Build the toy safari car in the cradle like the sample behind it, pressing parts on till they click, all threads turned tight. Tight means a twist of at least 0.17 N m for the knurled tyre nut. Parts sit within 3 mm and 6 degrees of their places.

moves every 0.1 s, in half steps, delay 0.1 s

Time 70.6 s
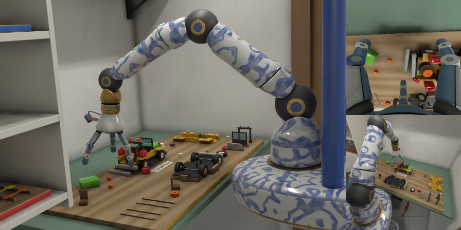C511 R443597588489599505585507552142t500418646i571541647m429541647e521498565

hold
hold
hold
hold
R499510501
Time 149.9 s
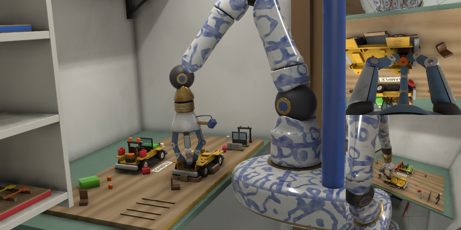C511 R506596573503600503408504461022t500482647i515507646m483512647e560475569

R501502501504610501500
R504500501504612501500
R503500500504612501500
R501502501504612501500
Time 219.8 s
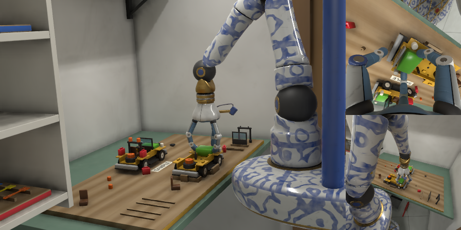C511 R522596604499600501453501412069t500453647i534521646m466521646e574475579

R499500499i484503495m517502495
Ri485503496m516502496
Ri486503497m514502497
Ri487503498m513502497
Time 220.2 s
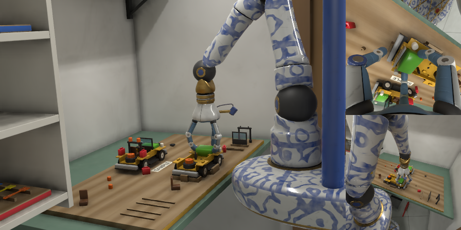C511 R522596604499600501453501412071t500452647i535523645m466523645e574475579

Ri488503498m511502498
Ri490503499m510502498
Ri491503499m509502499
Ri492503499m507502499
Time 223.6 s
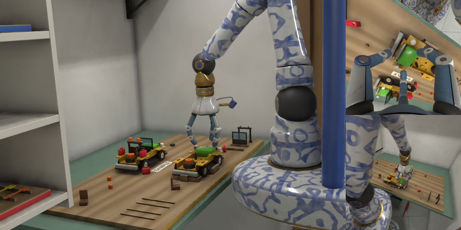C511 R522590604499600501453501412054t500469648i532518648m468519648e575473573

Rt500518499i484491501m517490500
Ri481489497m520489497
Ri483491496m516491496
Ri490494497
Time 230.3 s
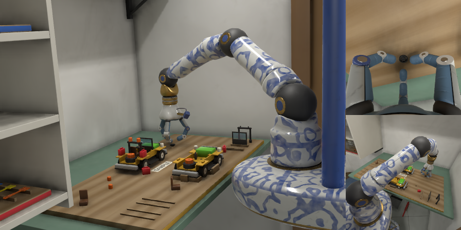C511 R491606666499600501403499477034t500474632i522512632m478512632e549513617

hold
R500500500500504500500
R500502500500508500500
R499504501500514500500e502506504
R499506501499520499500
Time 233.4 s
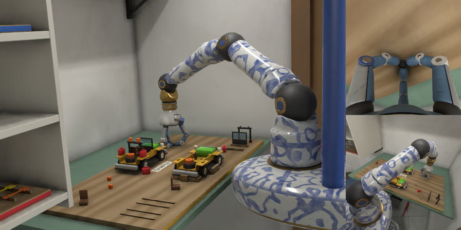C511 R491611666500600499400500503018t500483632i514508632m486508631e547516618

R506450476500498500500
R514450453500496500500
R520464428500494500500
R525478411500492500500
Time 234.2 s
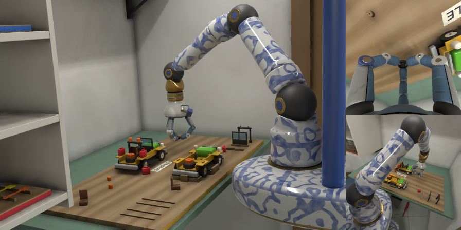C511 R498599641500600501400500495018t500483632i514508632m486508631e556493603

R527482400497490500500
R527482400497490500500
R527482400499490499500
R525482398499490499500
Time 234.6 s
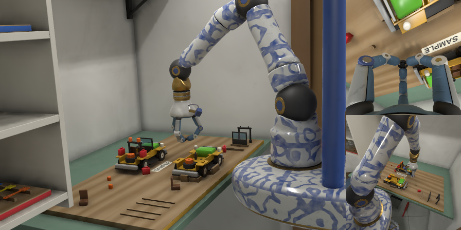C511 R504595621499600501401500488017t500482632i514508632m485508631e561483591

R525482398499492499500
R524488408499492499500
R521502421499492499500
R513514444497494500500
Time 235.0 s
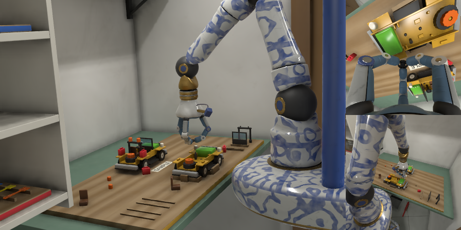C511 R510592600500600502402500482017t500482632i514507631m485508631e566475576

R506522473e499502507
R501520490e495506517
Re498504511
hold
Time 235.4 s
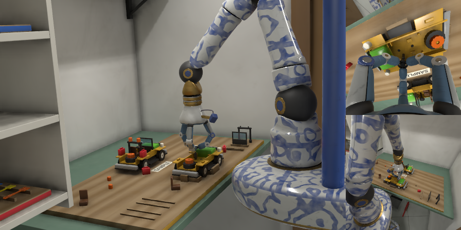C511 R512596593500600501402500479017t500482632i514507631m485508631e566475575

hold
hold
hold
R500506500
R500512500501498499500
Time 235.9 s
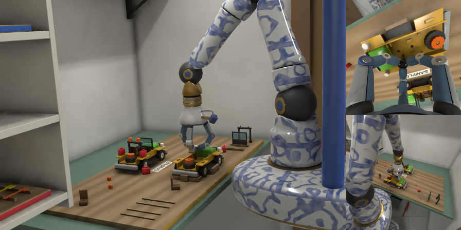C511 R511596592500600500402500479017t500482632i514507631m485508631e566475575

R500512500
R500510500
R501506499
R500504500
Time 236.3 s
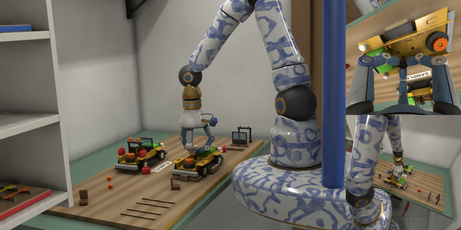C511 R511599592501600501402501478017t500482632i514507631m485508631e564476577

hold
hold
R500500500
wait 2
Rt500502499i498498499m502498499
Rt500499500i499500500m501500500
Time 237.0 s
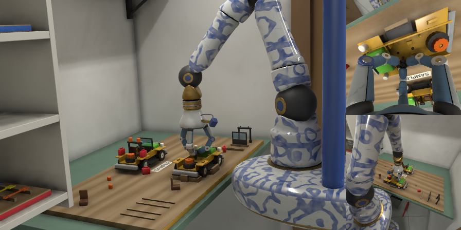C511 R511599592501600501402501478017t500482632i514507631m485508631e564476577

Ri501500500m499500500
Rt500498500i501501500m499501500
Rt500498500i502501500m498501500
Rt500497500i503502500m497502500
Rt500494500i505503500m495503500
hold
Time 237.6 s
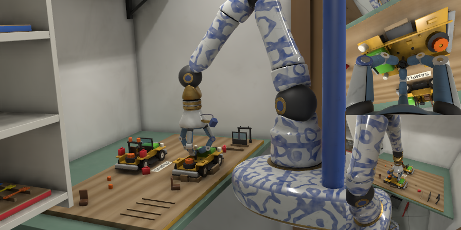C511 R511599592501600501402501478023t500480632i516509632m483509632e564476577

Rt500494501i503502501
hold
hold
Ri501501500
Rm500501501
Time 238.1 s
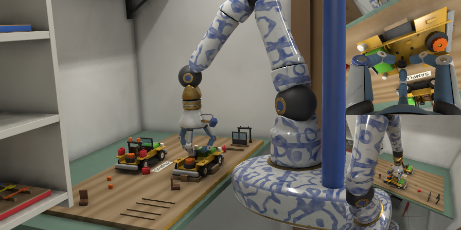C511 R511599592501600501402501478033t500474632i521512633m479511632e564476577

Rt500498502
Rt500499502
R501494501
R501482501
R500472500t500501501
R499466499t500502500
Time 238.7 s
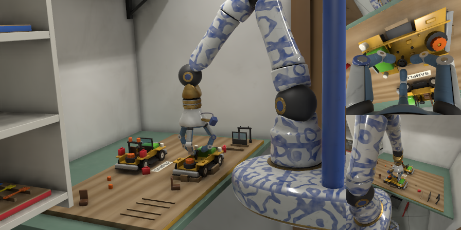C511 R512597592501600501402501478035t500473633i521512633m479512633e565475576

R499474499t500502499
hold
hold
hold
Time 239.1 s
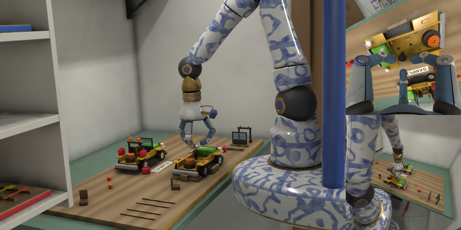C511 R512592592501600501402501478033t500475633i521512633m479512633e567474572

Rt500516504i488493503m512493503
Rt500520506
Rt500521504i487493503m513493503
R500498500t500512502i487493501m513493501
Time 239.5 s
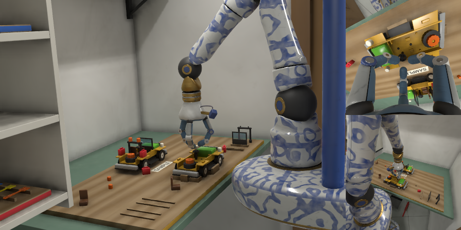C511 R511592592501600501402501478015t500487637i514508636m485508636e567474572

Rt500505502i488493501m512493501
Rt500502502i492495503m508495503
Rt500502501i496498504m503498504
Rt500502500i500500505m500500505
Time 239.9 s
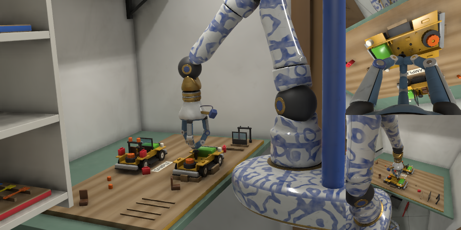C511 R511592592501600501402501478000t500494643i507504641m493504642e567474572

Rt500501501
Rt500499502
Rt500499502
hold
hold
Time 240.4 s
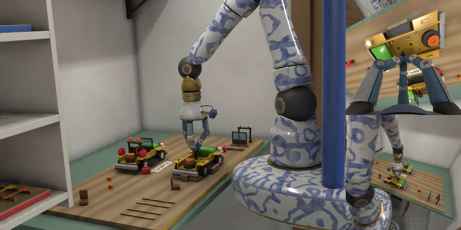C511 R511592592501600501402501478002t500492647i508504647m492504647e567474572

R500504503499500501500
R502508504
R503514503497500500500
R501520501
R500526500i498499500m502499500
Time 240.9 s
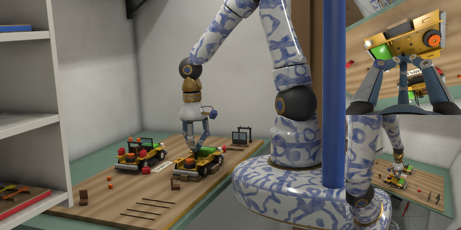C511 R512593593500600500402500478001t500492647i508504647m492505647e567474573

R501530501t500499500i497499500m502498500
R501532501i496499500m503497500
Ri495499500
Rt500500501i494499500
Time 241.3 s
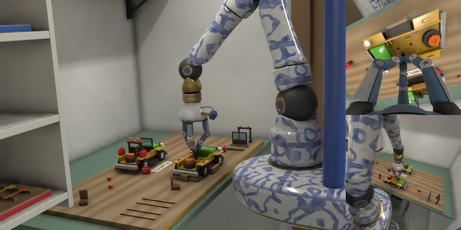C511 R511593592500600500402500478001t500491646i508504646m492504646e567474574

hold
R504530501
R504526501
R504516501
R504502501
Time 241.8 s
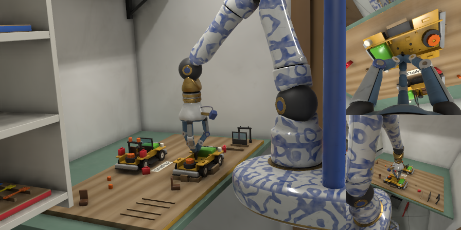C511 R511593592500600500402500478001t500491647i508503647m493503647e567474574

R504486501i499501499m501501499
R501478501i500502498
R500478500t500501499i500501498
Ri500500499
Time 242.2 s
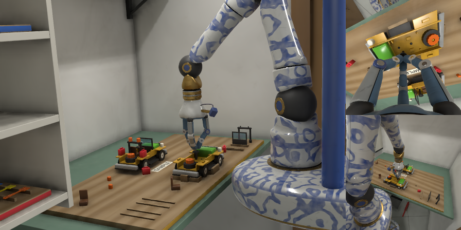C511 R512590593500600499402500478001t500491647i507504647m492504647e568474571

R500496500
hold
hold
hold
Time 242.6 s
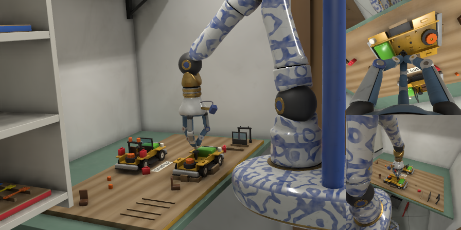C511 R512589593500600499402500478002t500491647i508504646m493504647e569473570

Rt500497502i502501502m497501502
Rt500479506i518510506m482510506
Rt500453507i541523507m459524507
Rt500439500i555532500m445532500
Rt500447494i548528494m452528494
hold
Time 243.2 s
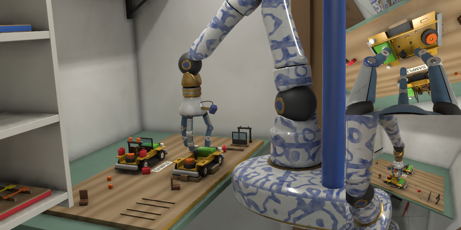C511 R512589593500600499402500478082t500449654i541524654m459524655e569473570

hold
Ri505503498
hold
hold
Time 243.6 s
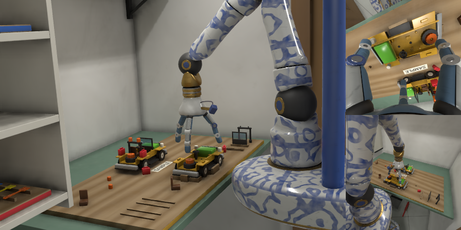C511 R512589593500600499402500478142t500419647i570541647m430541647e569473570

Rt500511501i492495501m508495501
Rt500529506i477487506m523487506
Rt500530506i468482506m532482506
Rt500527502i468482502m532482502
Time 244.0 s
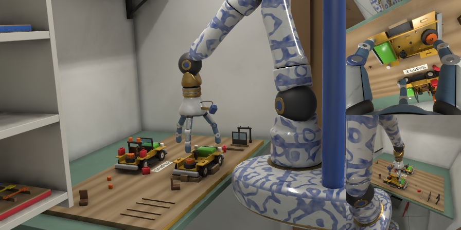C511 R512589593500600499402500478128t500430649i563536649m437536649e569473570

Rt500517499i469482498m531482498
Rt500512497i471483494m529483494
Rt500512495i478487495m521487495
Rt500510496
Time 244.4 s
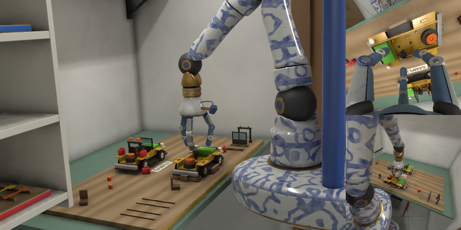C511 R512589593500600499402500478050t500458651i525515650m475515650e569473570

hold
Rt500502499
hold
Rm501500500
R500498500
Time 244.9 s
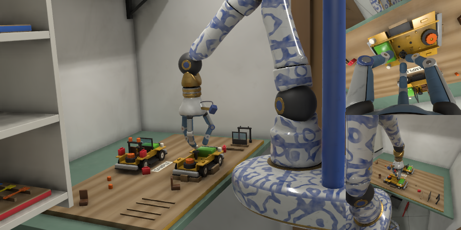C511 R512589593500600499402500478024t500468647i512507646m488507647e569473570

R500488500
R503478506500502500500
R515484528501508501500
R531500552500512500500
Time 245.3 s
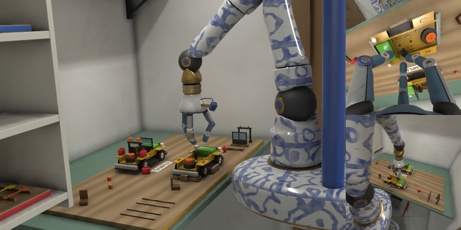C511 R512586594500600500402500479024t500468647i512507646m488507647e570473568

R541514576500516500500
R549524588500520500500
R553528593503522500500
R552528594503522500500
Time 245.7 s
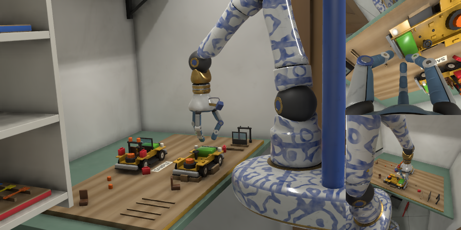C511 R521590610500600499400500492024t500468647i512507646m488507647e571473573

R552526594503522500500e514520559
R552526594501522499500
R547524584501520499500
R540524569503516500500
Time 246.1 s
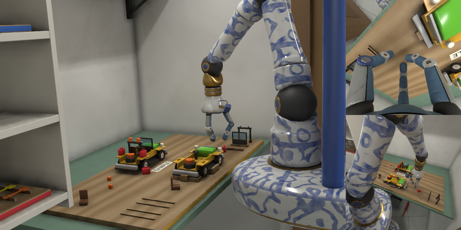C511 R532595630500600500400500508024t500468647i512507646m488507647e574477585

R525524544503510500500
R512522522
R505514507
R501506501
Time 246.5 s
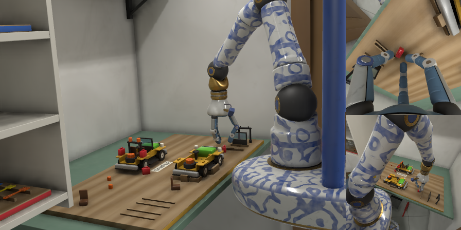C511 R536600638500600500401500514024t500468647i512507646m488507647e575481593

hold
R499498499500502500500
R500498500
hold
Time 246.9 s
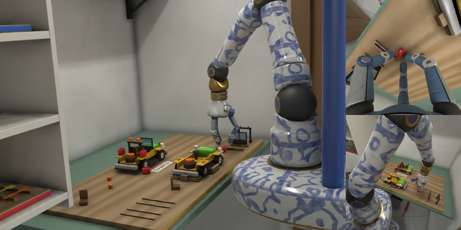C511 R536600638500600501401500515024t500468647i512507646m488507647e575481593

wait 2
R499506499
R497514500
R499522501
R500526500500500503500
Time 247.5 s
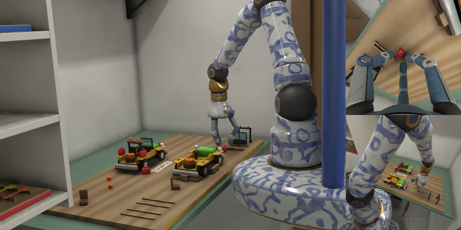C511 R536602638500600501401500515024t500468647i512507646m488507647e574482594

R499526499
R500518500500500500500
hold
R500502500
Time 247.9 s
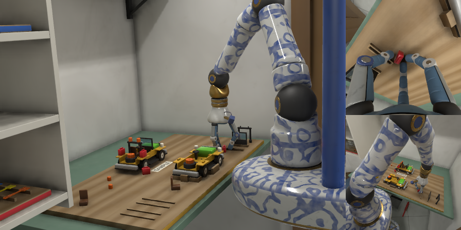C511 R536606638499600500401499515024t500468647i512507646m488507647e574484597

hold
hold
Rt500506500i496498500m504497500
hold
Rt500506500i496498500m505497500
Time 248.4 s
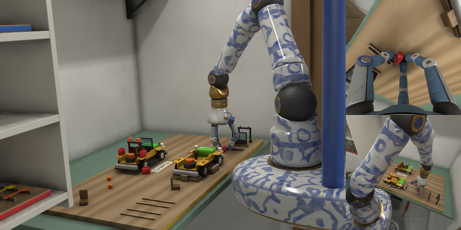C511 R536607638499600500401499515022t500469647i511507646m489507647e573484597

Rt500506500i496497500m505497500
Rt500506500i496497500m505497500
Rt500506500i496497500
Rt500503499i496498498m505497497
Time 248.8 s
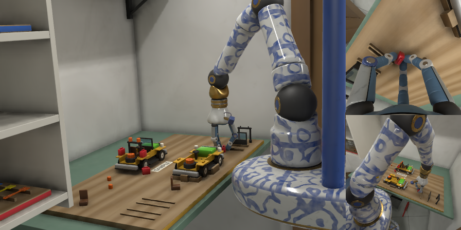C511 R536607638499600500401499515010t500476647i507504647m493503648e573484597

Rt500509496i488494492m513493491
Rt500515492i481490486m519489485
Rt500517492i480489485m521488484
R500494500i479489485m521488484
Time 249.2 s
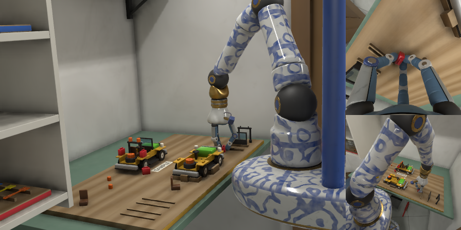C511 R536607638499600500401499515007t500478647i506503646m495502647e573484597

R500480500
R495460493500502500500
R487436482500504500500
R470434459500506500500
